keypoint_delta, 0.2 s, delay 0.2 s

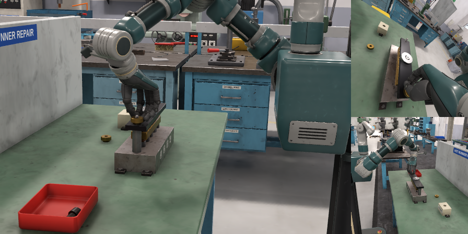R -95 308 1233, 0 100 0, 57 0 82, 0, tips 27 52 116, 21 59 124, 4 63 125, -12 58 121, -28 60 109. Base. Camera 450, 1 24 97, 100 -2 0

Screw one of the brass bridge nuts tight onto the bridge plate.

R500502496477498462526500534t485461508i500515501m500511500r500516501l500516500 B500500500
